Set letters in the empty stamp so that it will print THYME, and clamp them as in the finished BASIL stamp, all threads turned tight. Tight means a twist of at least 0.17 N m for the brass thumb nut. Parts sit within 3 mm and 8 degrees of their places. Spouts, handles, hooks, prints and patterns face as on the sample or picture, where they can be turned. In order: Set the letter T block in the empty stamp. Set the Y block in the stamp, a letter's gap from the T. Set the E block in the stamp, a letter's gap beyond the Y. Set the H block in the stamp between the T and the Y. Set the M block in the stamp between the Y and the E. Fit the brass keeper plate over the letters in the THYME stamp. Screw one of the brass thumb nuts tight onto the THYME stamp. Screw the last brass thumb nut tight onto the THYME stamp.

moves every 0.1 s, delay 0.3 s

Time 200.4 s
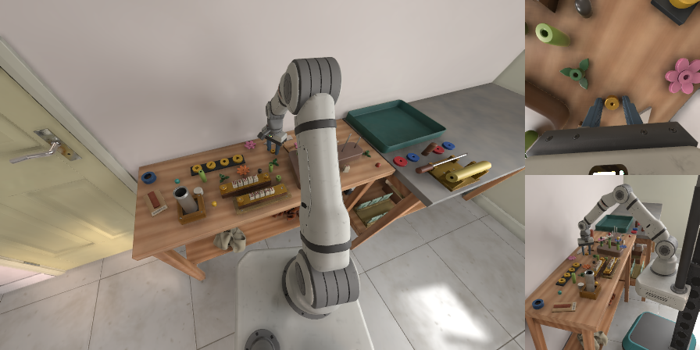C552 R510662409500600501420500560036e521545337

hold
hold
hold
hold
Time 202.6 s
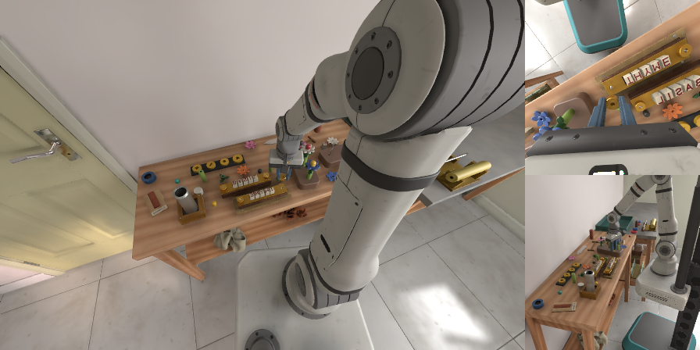C552 R517640349500600501400500505023e528516285

R500502500
hold
hold
R500500500
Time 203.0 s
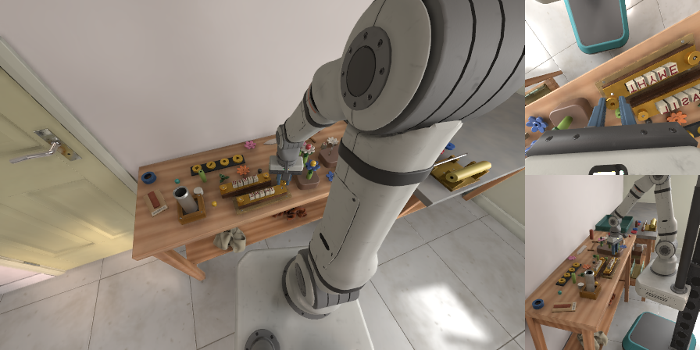C552 R517644348500600501400500504023e528516287

hold
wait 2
R500504501
R500509501
R500511502
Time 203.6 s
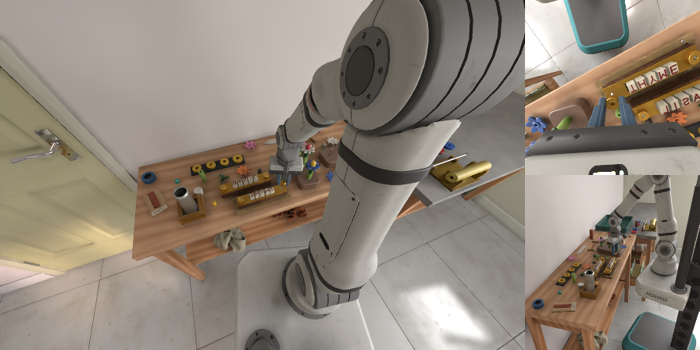C552 R517644348500600501400500504023e528516287

R500510502
R500509501
R500508500
R500507500
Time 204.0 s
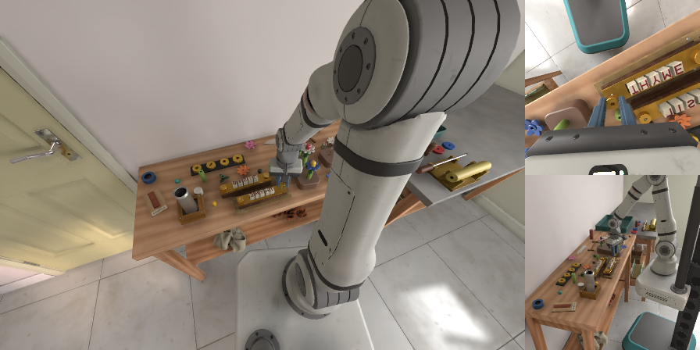C552 R517648349500600501400500504023e527517290

R500506500
R500506500
R500506500
hold
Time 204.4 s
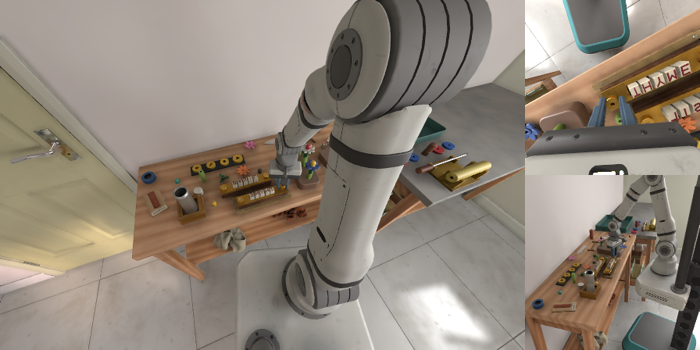C552 R517651349500600501400500504023e527518294

hold
R500501500500523500500
R500501500500546500500
R500501500500556500500
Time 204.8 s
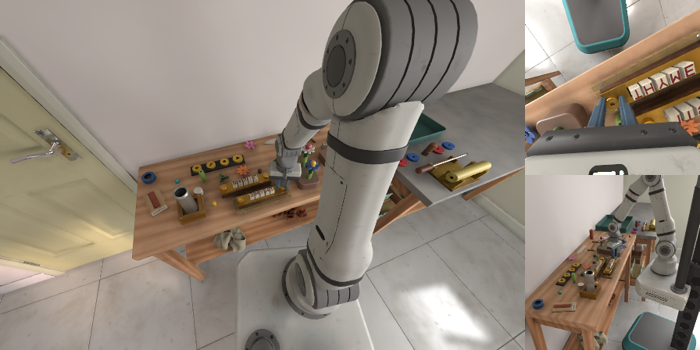C552 R517653349500600501400500504023e526519296

R500501500500557500500
R500501501500557500500
R500501501500557501500
R500501500500557501500
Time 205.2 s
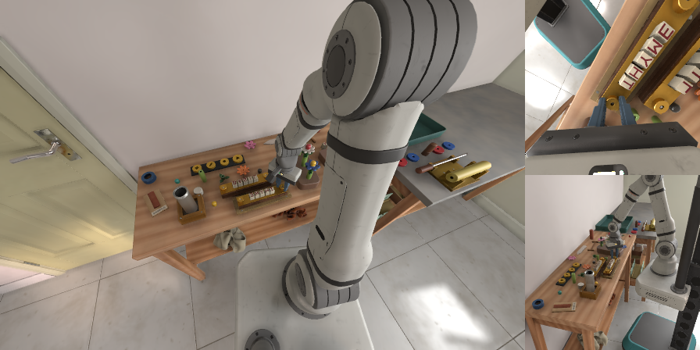C552 R517653349500600501422500563023e526519296

R500501500500557500500
R501501500500557500500
R501501500500557500500
R501501500500557500500
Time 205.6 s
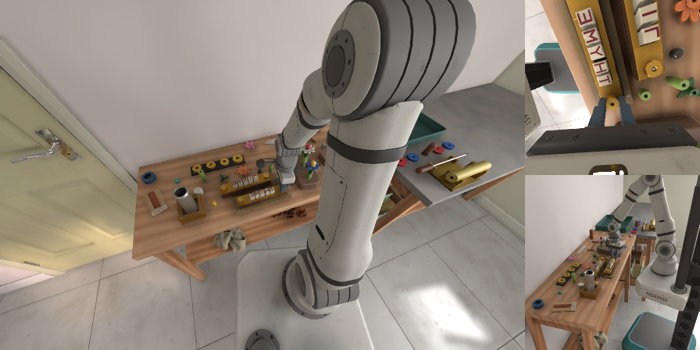C552 R517653349500600501494499600023e526519296

R500501500500557500500
R500501500501557500500
R500501500501557500500
R500501500500557500500
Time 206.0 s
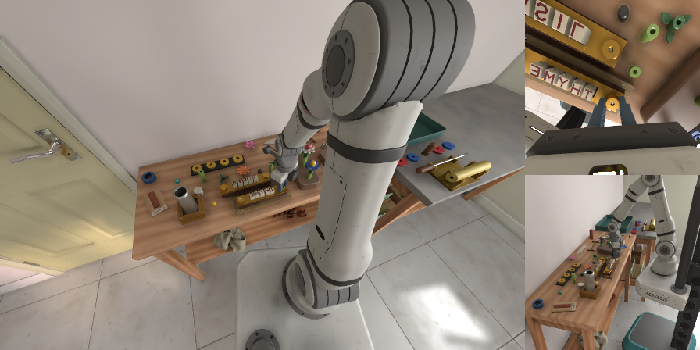C552 R517653349500600500577499564023e526519297

R500501500500557500500
R500501500500558500500
R500501500500558500500
R500501500500557500500
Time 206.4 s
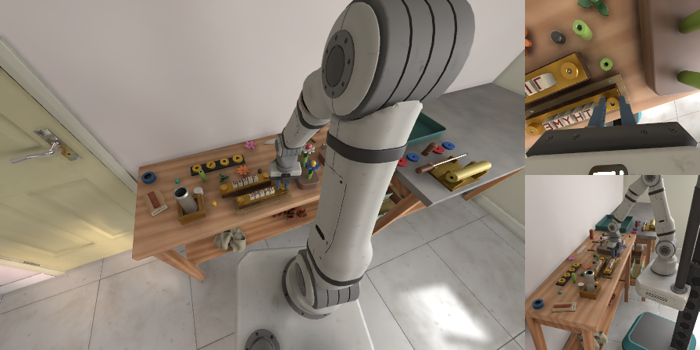C552 R517653349500600500600500496023e526519297

R500501500501557500500
R500501500501557500500
R500501500500557500500
R500501500500557501500
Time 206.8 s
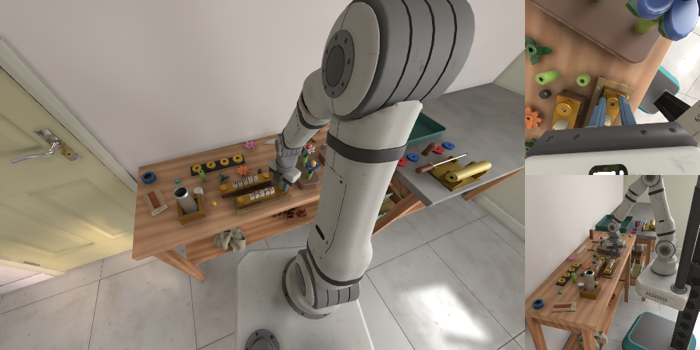C552 R517653349500600500564500423023e526519297

R500501500500557501500
R500501500500557500500
R500501500500557500500
R500501500500557500500
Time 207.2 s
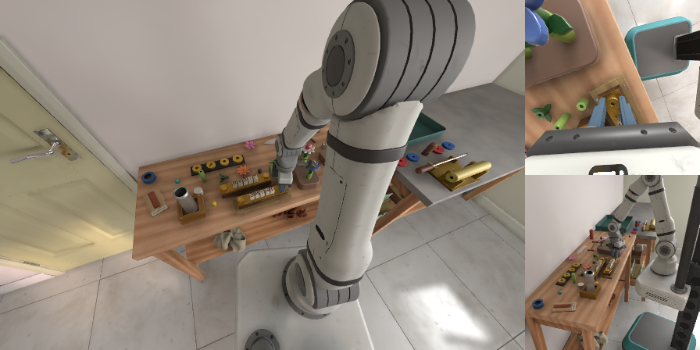C552 R517653349500600500486500401023e526519297

R500501500500553500500
R500501500500534500500
R500501500500513500500
R500501500500503500500
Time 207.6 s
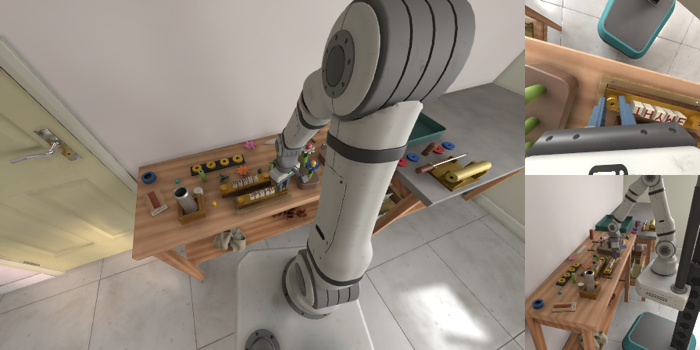C552 R517653349500600500413500451023e526519297

hold
hold
R500500500
hold
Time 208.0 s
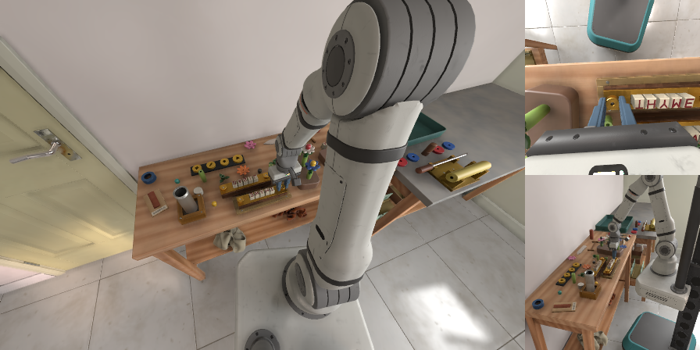C552 R517653349500600500408500462023e526519297

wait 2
R500500500500477500510
R500501500500454500507
R500501500500444500500
R500501501500444500500
R500500500500444500500
R500499500500444500500
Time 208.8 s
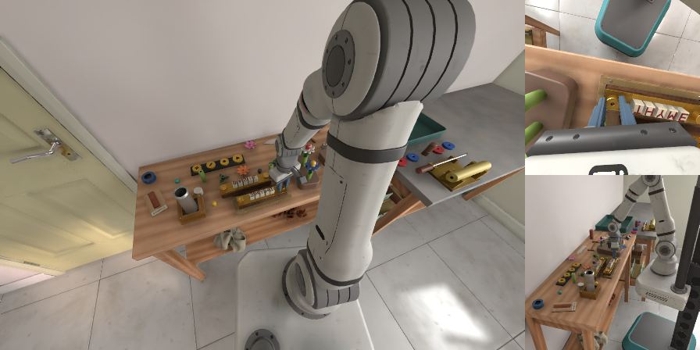C552 R517654349500600500432500427028e526519297

R500499500500443500500
R500500500500443500500
R500500500500444500500
R500500500500444500500
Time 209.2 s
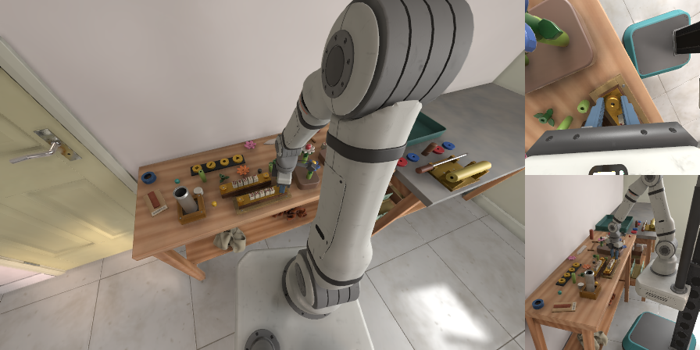C552 R517654349500600501509501400030e526519297

R500500500500444500500
R500500500500444500500
R500500500500443500500
R500500500500443500500
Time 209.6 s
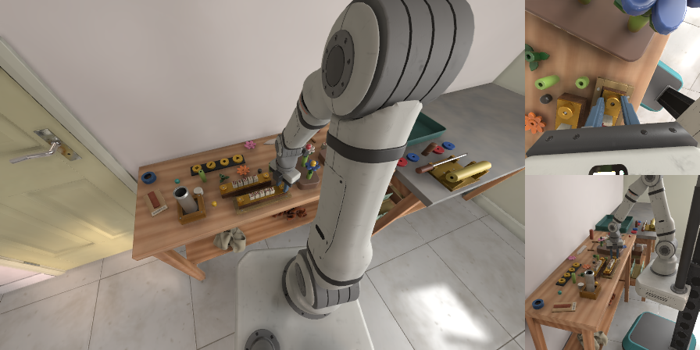C552 R517654349500600501573500432030e526519297

R500500500500444500500
R500500500500444500500
R501499500500444500500
R501499500501443500500
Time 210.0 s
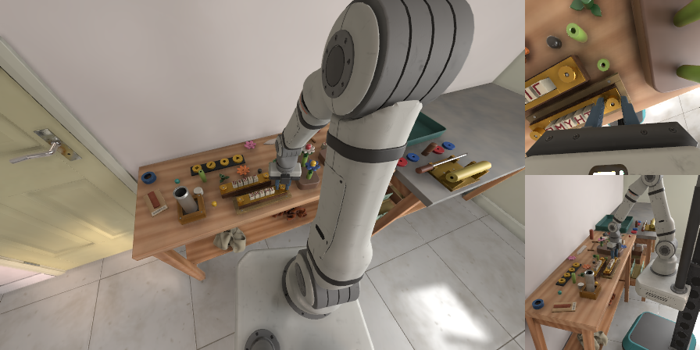C552 R517654349500600501598500519030e526519297

R500500500501443500500
R500500500500444499500
R500500500500444499500
R500500500500444500500
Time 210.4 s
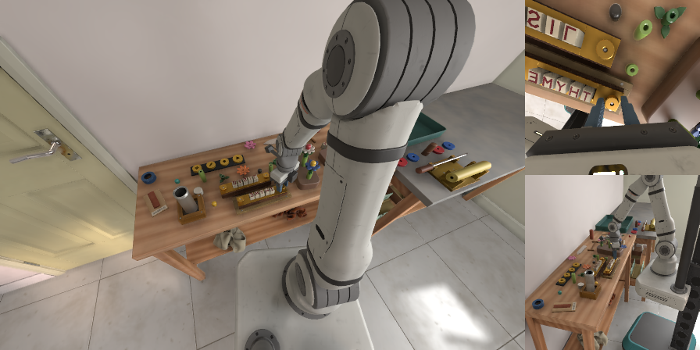C552 R517653349500600501560500580030e526519297

R500500499500444500500
R500500500500443500500
R500499500500443500500
R500499500500444500500
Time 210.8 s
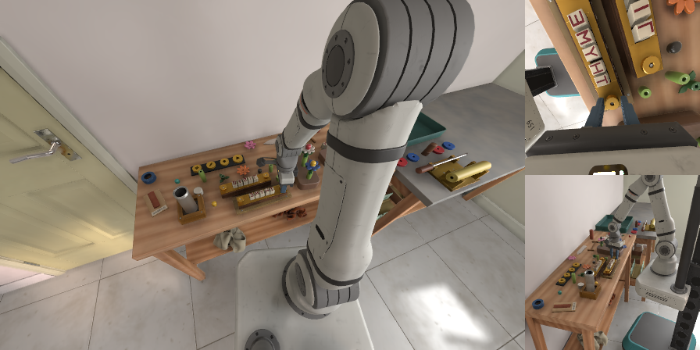C552 R517654349500600501481499598030e526519297

R500500500501444500500
R500500500501448500485
R500500500500468500500
R500500500500494500500
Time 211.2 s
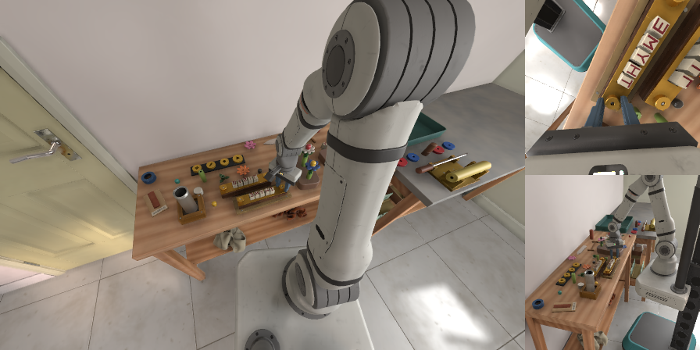C552 R517653349500600500415500552030e526519297

R500500500500522500500
R500500500500542500500
R500500500500553500500
R500500500500556500500
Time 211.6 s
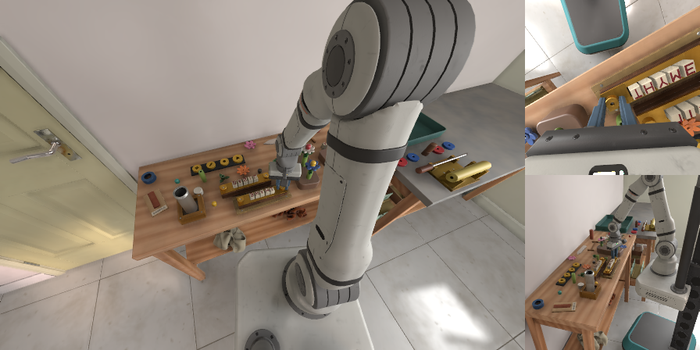C552 R517654349500600501400500508023e526519296

R500500500500556500500
R500500500500556501500
R500500500500556501500
R500500500500557500500
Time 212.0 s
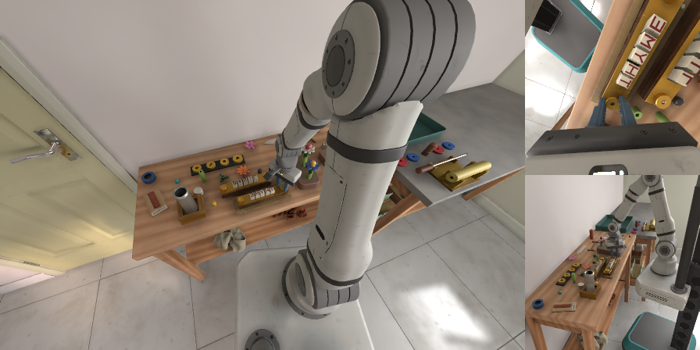C552 R517654349500600501430500571023e526519297

R500500500500557500500
R500500500500556501500
R500500500500556501500
R500500500500557500500
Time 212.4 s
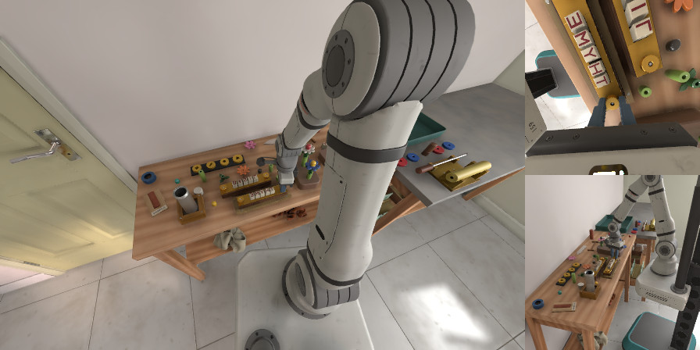C552 R517654349500600501516499599023e526519297

R500500500500557500500
R500500500500556500500
R500500501500556500500
R500500501500556500500
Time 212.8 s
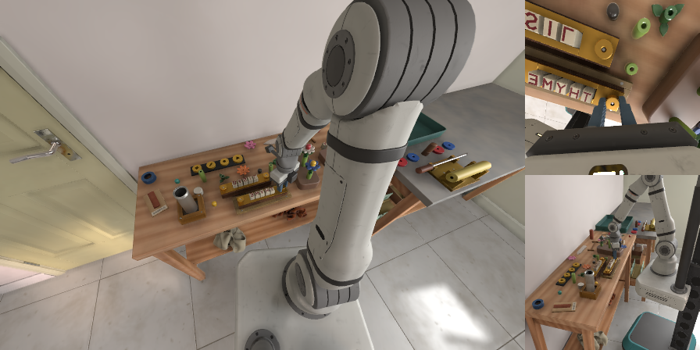C552 R517654349500600501578499563023e526519297

R500500500500556500500
R500500500500557500500
R500500500500557501500
R500500500500556501500
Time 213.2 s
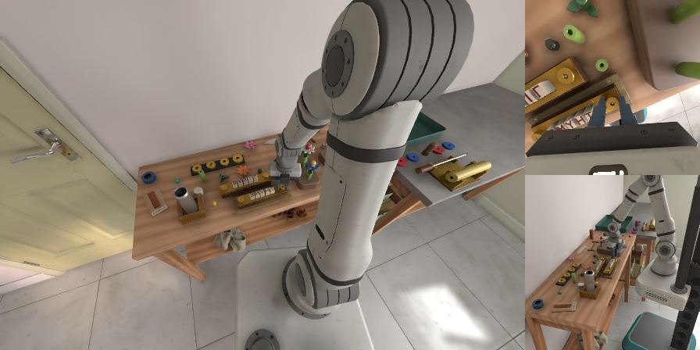C552 R517654349500600501599500485023e526519297

R500500500500556500500
R500500500500557500500
R500500500500557501500
R500500500501556500500
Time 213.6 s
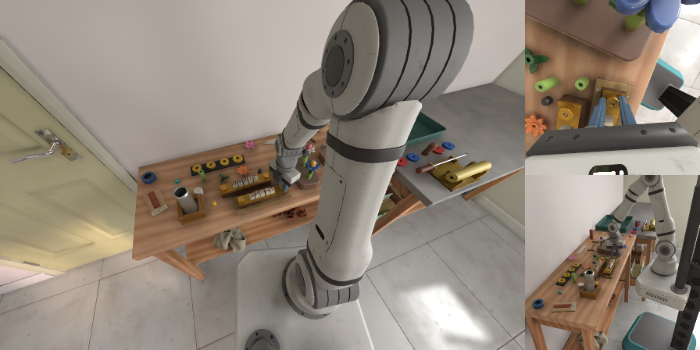C552 R517654349500600501555500416023e526519297

R500500500500556500500
R500500500500556500500
R500500500501556500500
R500500500500553500500
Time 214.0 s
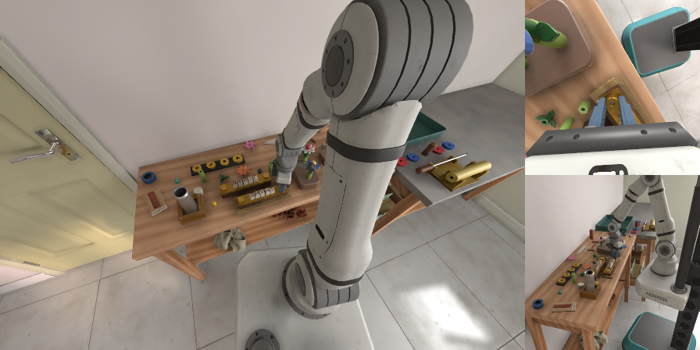C552 R517654349500600500465501406023e526519297

R500500500500534500500
hold
hold
hold
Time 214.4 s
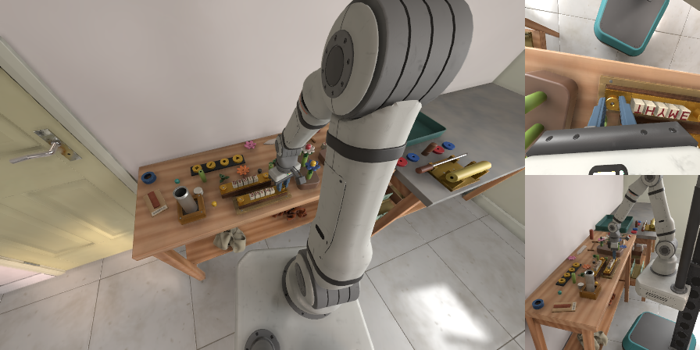C552 R517654349500600500412500452023e526519297

R500500500501477500510
R500500500501454500507
R500500500500444500500
R500500500500444500500
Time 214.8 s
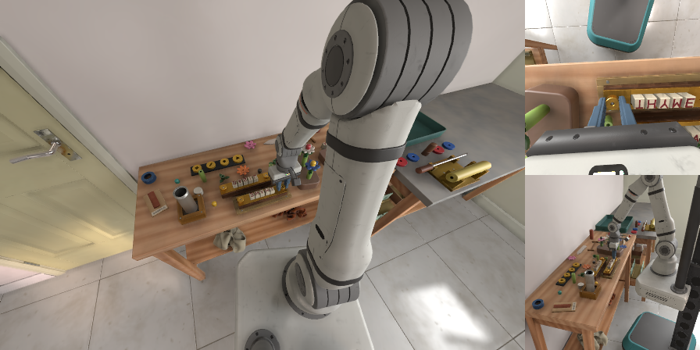C552 R517654349500600500409500459023e526519297

R500500500500444500500
R500499499500443500500
R500499500500443500500
R500500500500444500500
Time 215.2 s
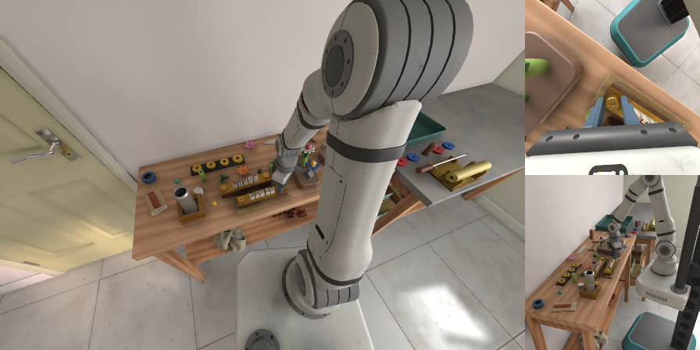C552 R517654349500600501458501409030e526519297

R500500500500444500500
R500500500500444500500
R500500500501444500500
R500500500501443499500
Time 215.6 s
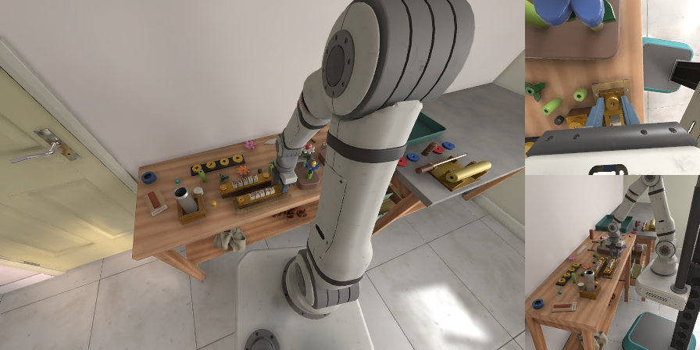C552 R517654349500600501549501413030e526519297

R500500500500443499500
R500500500500444500500
R501500500500444500500
R501499499500444499500
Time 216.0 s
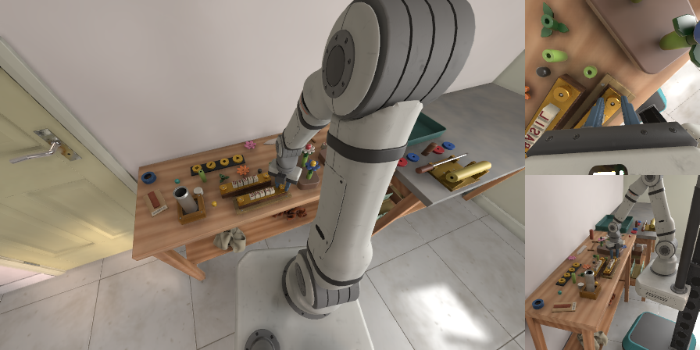C552 R517654349500600501595500468030e526519297

R500499500500443499500
R499500500500443500500
R500500500500444500500
R500500500500444500500
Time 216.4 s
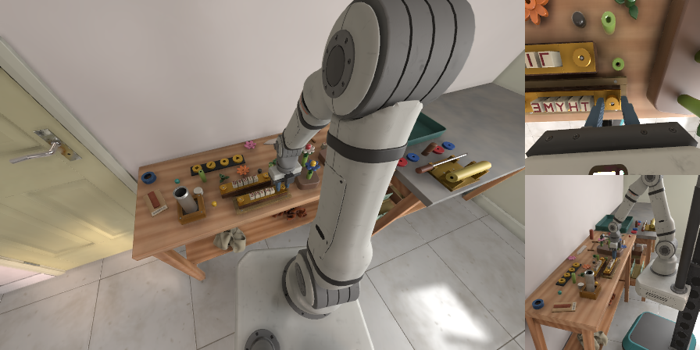C552 R517654349500600501588499548030e526519297

R500500500500444500500
R500500500500444500500
R500500500500444499500
R500500500501443499500
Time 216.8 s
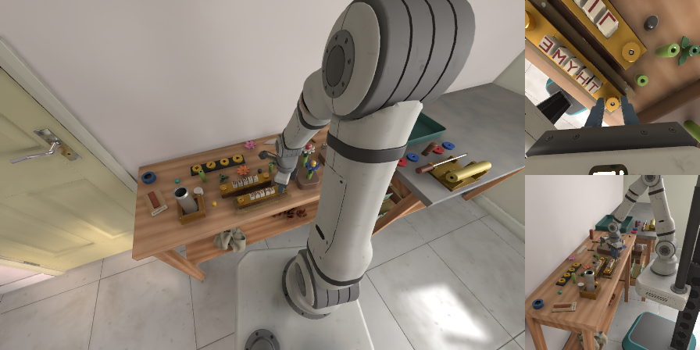C552 R517654349500600501523499597030e526519297

R500500500500443500500
R500500500500444500500
R500500500500444500500
R500500500500448500485
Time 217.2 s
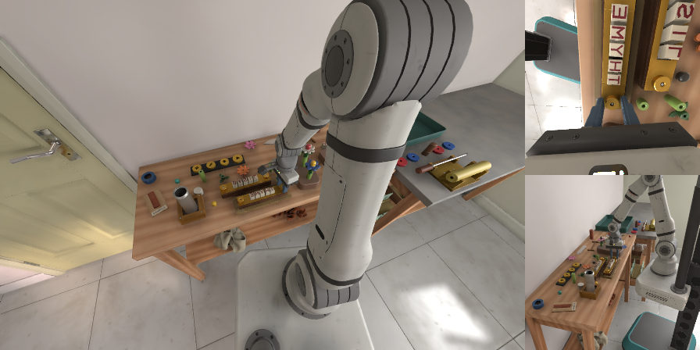C552 R517654349500600501435499576030e526519297

R500499500500468500500
R500499500500494500500
R500500500500522500500
R500500500500542500500
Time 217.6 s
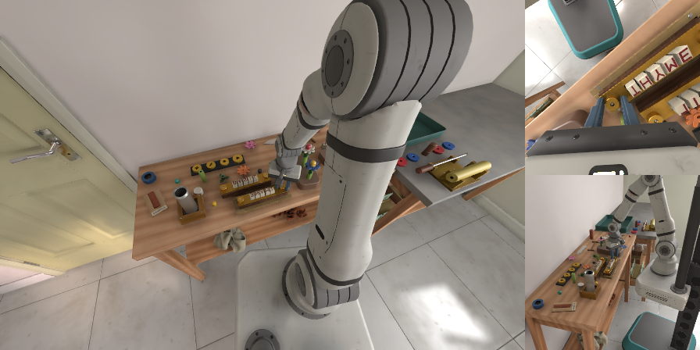C552 R517654349500600501401500515028e526519297

R500500500500553500500
R500500500500556500500
R500500500500556500500
R500500500500556500500
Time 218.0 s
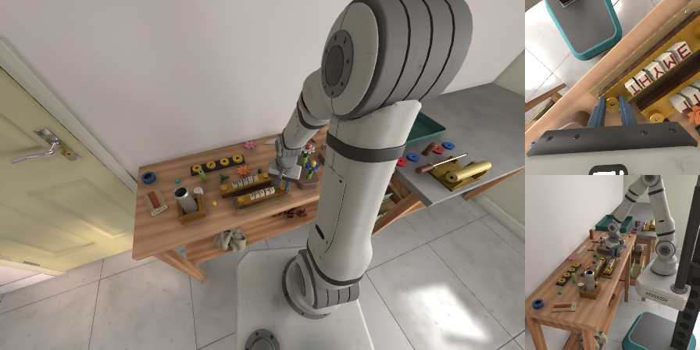C552 R517654349500600501407500537023e526519297

R500500500500556500500
R500500500500556501500
R500500500500557501500
R500500500500557500500
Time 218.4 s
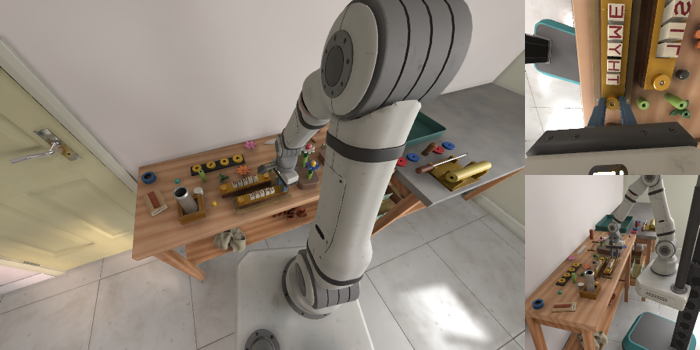C552 R517654349500600501464500593023e526519297

R500500500500556500500
R500500500500556500500
R500500500500556500500
R500500500500557500500
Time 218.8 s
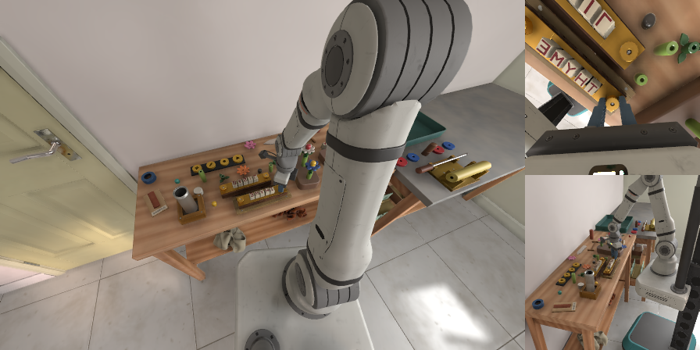C552 R517654349500600501555499584023e526519297

R500500500500557500500
R500500500500556500500
R500500500500556500500
R500500500500556500500
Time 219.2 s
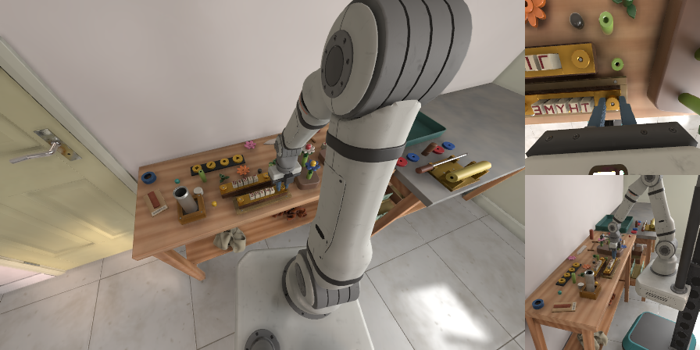C552 R517654349500600501597500526023e526519297

R500500500500557500500
R500500500500557500500
R500500500500556500500
R500500500501556500500
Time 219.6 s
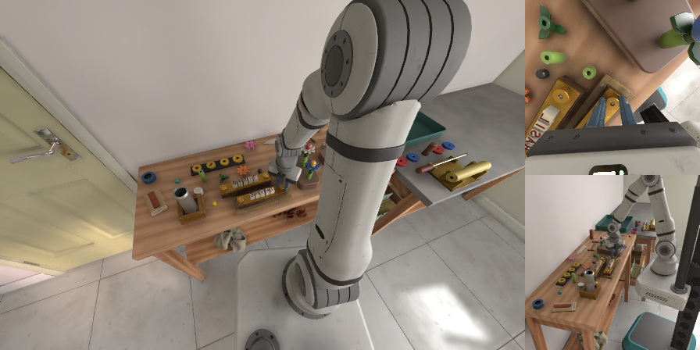C552 R517654349500600500584500446023e526519297

R500500500501556500500
R500500500500557500500
R500500500500557500500
R500500500501556500500
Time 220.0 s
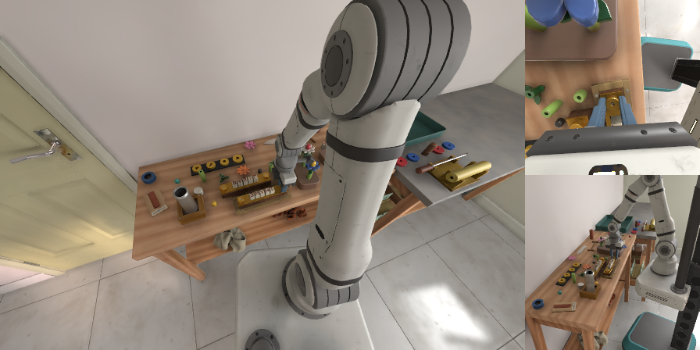C552 R517654349500600501506501400023e526519297

R500500500501556500500
R500500500501553500500
R500500500500533500500
R500500500500512500500
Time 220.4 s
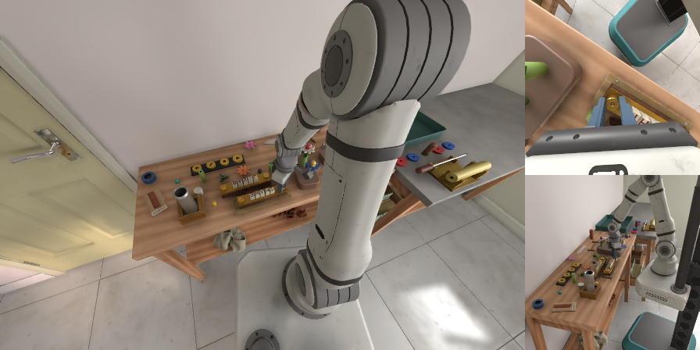C552 R517654349500600500438500422023e526519297

hold
hold
R500500500501479500510
R500500500501459500506
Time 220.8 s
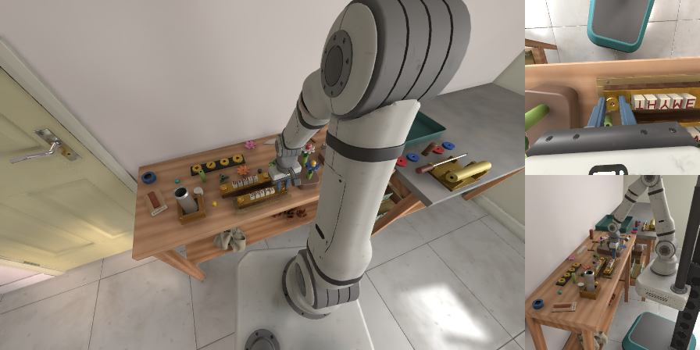C552 R517654349500600500408500462023e526519297

R500500500500450500500
R500500500500450500500
R500500500500450500500
R500499500501450500500
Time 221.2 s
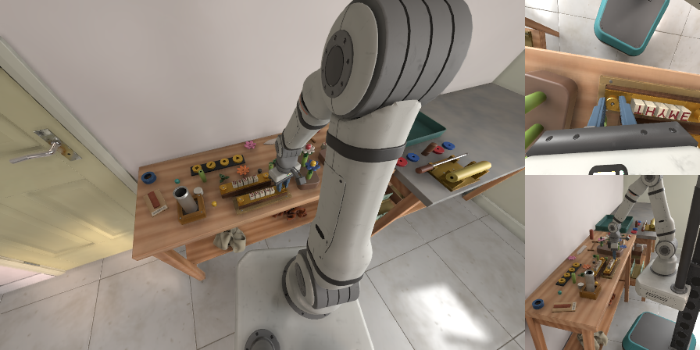C552 R517654349500600501423501437023e526519297

R500499500501449500500
R500500499500449500500
R500500500500450499500
R500500500500450499500
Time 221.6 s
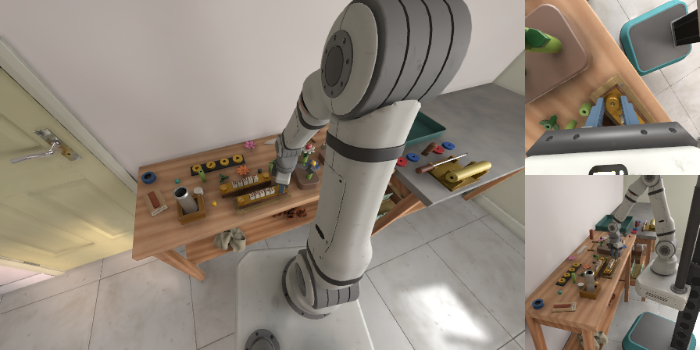C552 R517654349500600501495501400029e526519297

R500500500500450500500
R501500500500450500500
R500500500500450500500
R500500500500453500485
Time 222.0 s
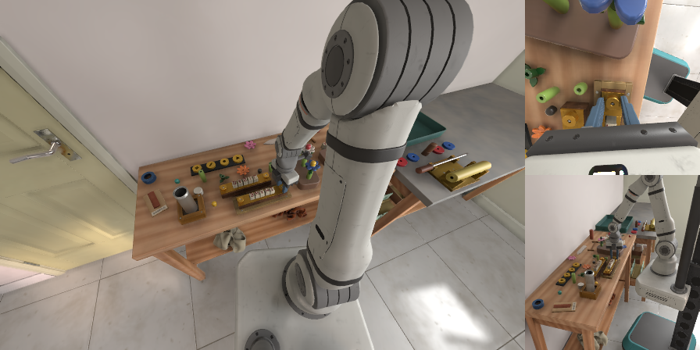C552 R517654349500600501557501418029e526519297

R500500500500472500500
R500500500500495499500
R500499500500520500500
R500499500500538500500
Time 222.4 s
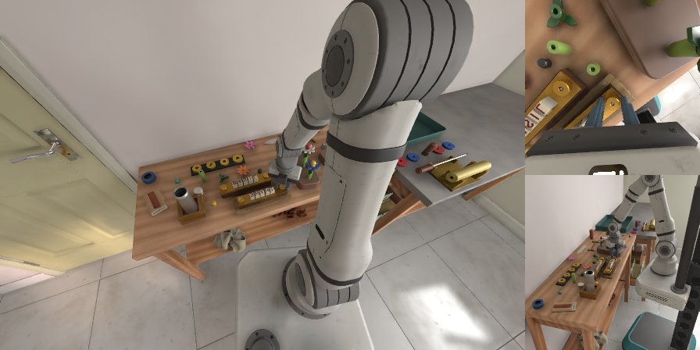C552 R517654349500600501598501482027e526519297

R500499500500547500500
R500500500500549500500
R500499500500550500500
R500499500500550500500
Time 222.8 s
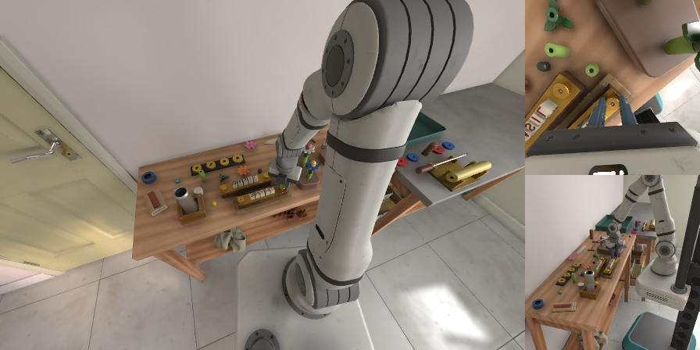C552 R517654349500600501586501449023e526519297

R500499500500550501500
R500499500500550501500
R500500500500550501500
R500500500500551501500
